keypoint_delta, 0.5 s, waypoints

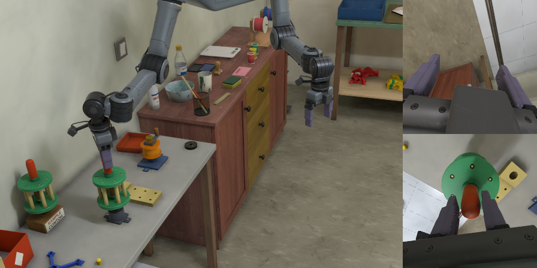R -374 848 1351, 0 100 0, -37 0 93, 38. L 382 877 1614, 0 100 0, -80 0 -60, 94. Base. Camera 1092, -3 49 87, 100 7 0

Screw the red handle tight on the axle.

R499500500532499530469500469 L500500500 B500500500
